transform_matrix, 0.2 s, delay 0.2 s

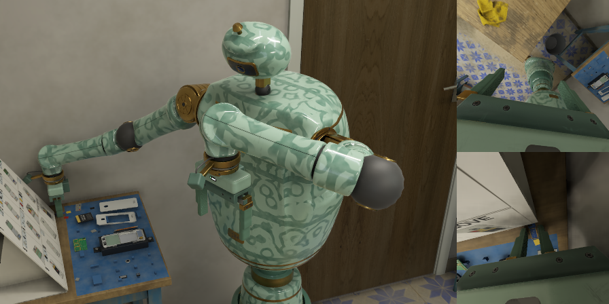R 295 -711 12, 0 0 -100, -43 -90 0, 22. L 368 184 436, 0 0 -100, 0 -100 0, 110. Base. Camera 1017 880 1074, -62 -64 -45, -72 69 -1
right matrix: 0.902 -0.432 -0.004 0.295 -0.432 -0.902 0.001 -0.711 -0.004 0.001 -1.000 0.012; gripper: 0.022
left matrix: 1.000 0.001 -0.004 0.368 0.001 -1.000 -0.003 0.184 -0.004 0.003 -1.000 0.436; gripper: 0.110
base: 0.000 0.000 0.000

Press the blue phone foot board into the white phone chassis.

right matrix: 0.902 -0.433 -0.008 0.294 -0.433 -0.902 0.001 -0.710 -0.008 0.002 -1.000 0.017; gripper: 0.011
